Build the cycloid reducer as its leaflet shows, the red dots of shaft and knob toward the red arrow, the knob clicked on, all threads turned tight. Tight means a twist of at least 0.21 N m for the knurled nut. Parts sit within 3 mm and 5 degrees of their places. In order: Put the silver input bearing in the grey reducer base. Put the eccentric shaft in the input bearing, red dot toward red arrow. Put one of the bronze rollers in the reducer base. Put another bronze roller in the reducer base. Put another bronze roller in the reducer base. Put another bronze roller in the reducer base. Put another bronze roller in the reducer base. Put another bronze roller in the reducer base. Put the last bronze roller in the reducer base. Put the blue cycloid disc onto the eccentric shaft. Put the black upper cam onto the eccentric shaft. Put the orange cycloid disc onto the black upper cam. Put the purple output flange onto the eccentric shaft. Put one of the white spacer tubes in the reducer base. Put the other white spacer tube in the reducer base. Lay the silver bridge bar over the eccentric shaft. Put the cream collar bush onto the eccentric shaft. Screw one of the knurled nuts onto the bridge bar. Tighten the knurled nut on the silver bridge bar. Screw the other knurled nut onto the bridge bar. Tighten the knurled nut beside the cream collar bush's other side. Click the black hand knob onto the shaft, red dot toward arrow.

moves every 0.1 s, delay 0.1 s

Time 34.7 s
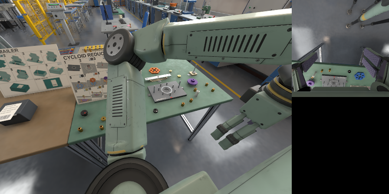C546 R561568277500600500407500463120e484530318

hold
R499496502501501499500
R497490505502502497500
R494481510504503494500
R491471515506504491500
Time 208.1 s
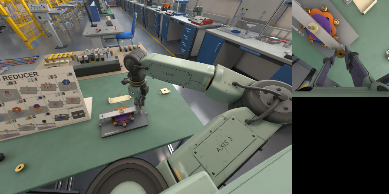C546 R489603333500600500557500582026e564545283

R501501499500559500500e500497498
R501501499500558500500e500503501
R501501499499558500500e501502500
R501501499499558500500e501503501
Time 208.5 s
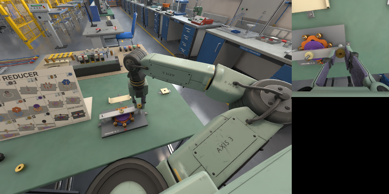C546 R489603333500600501600500507026e565545283

R501501499500558500500e500499499
R500501499500558500500e502501499
R500501499500559501500e501503500
R500501499500558501500e501501499
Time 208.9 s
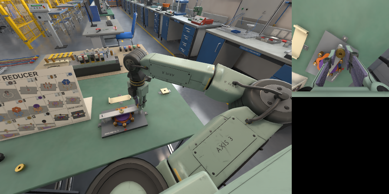C546 R489603333500600500568500427026e564545283

R500501499500559501500
R500501499500554500500e496482493
R500501499500533500500
hold
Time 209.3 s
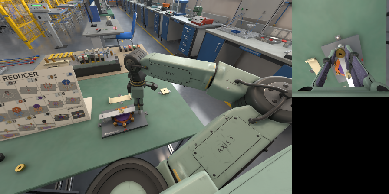C546 R489604333500600500488500401026e563541281

hold
R500501499500500500500
hold
hold
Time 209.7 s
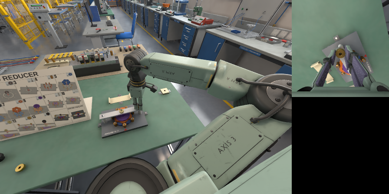C546 R489604333500600500478500403026e563540281

R500501500500499500510
hold
hold
hold
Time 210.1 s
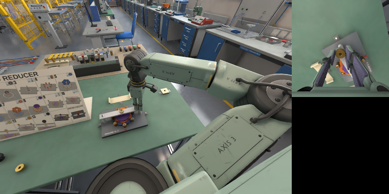C546 R489604333500600500478500402032e563540281

R499499500500496500500
R499499500500475500500
R500500500500453500500
R500501500500443500500
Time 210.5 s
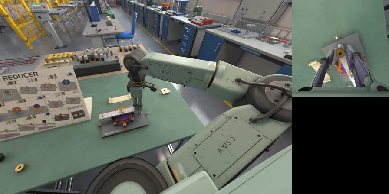C546 R489604333500600500494500400036e564542282

R500500500500441500500e504527510
R500500500500443500500
R500500500500442500500
R500500500500442499500
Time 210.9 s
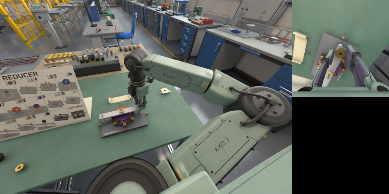C546 R489603333500600500573500432036e566553286

R500500500500441500500e500506503
R500501500500442500500e500502501
R500500500501441500500e500496498
R499500500500441500500
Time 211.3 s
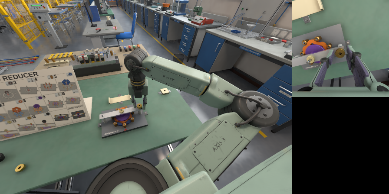C546 R489604333500600500599500513036e566558288

R500500500500442500500e500500500
R500501500500442500500e500500500
R501500500500443500500e500495498
R500500500500442500500e500500500
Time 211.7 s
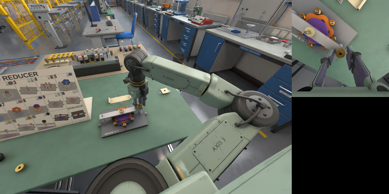C546 R489604333500600500561500579036e566557287

R500500500501442500500e500499499
R500500500500442500500e500501500
R500500500500442499500e500499500
R500500500500441500500e500500500
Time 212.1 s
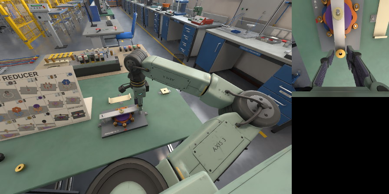C546 R489604333500600500466500594036e566557287

R500500500500442500500e500502501
R500500500500442500500e500500500
R500500500500441500500e500500500
R500500500500443500500e500498499
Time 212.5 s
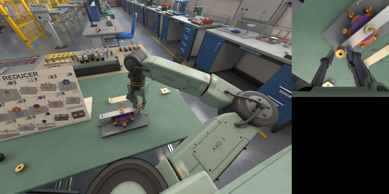C546 R489604333500600500405500532036e566557287

R500500500500442500481
R500500500500442499500e501516506
R500500500500447500500
R500500500500466500500
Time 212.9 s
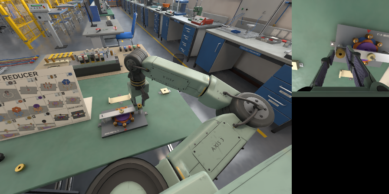C546 R489604333500600500410500457033e566560289

R500500500500491500500
R500500500500523500500
R500500500500548500500
R500500500500556500500e500478492
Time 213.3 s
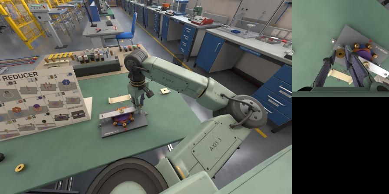C546 R489604333500600500424500436026e566562289

R500500500500559500500
R500500500500559500500
R500500500500559500500
R500500500500558500500e496474491
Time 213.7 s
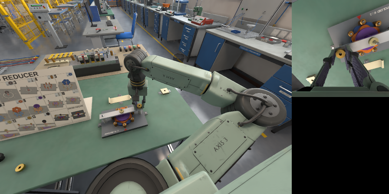C546 R489604333500600500402500517026e566553286

R500500500500558500500e497484494
R501500500500558500500e499493497
R501500500500558500500e500499499
R501500500500558500500e500498499
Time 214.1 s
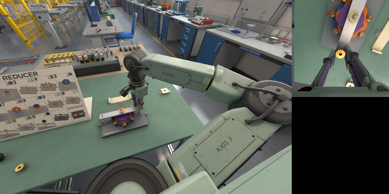C546 R489604333500600500452500588026e565546283

R501500500500559500500e501504501
R501500500500558500500
R501500500500558500500e500500500
R501500500500559500500e500501500
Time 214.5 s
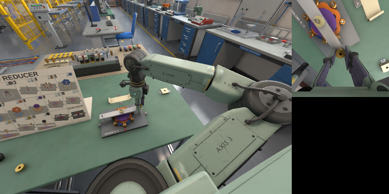C546 R489604333500600500537500593026e564545283

R501500499500559500500e501504501
R501500499499559500500e500498499
R501500499499558500500e500499500
R501500499500557500500e501503501
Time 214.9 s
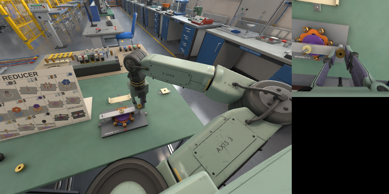C546 R489604333500600501596500528026e564545283

R501500499500558500500e501502500
R501500499500558500500e501504501
R500500499500558501500e500500499
R500500499500558501500e501501499
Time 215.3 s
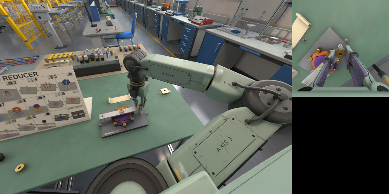C546 R489604333500600501583500444026e565546283

R500500499500559501500e500498498
R500500499500559501500
R500500499500555501500e497486494
R500500499500534500500
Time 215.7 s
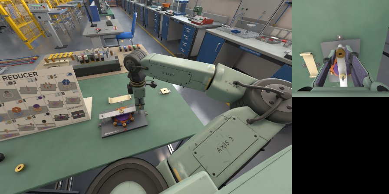C546 R489604333500600500508500400026e564542282

R500500499500511500500
hold
hold
R500500500500499500510
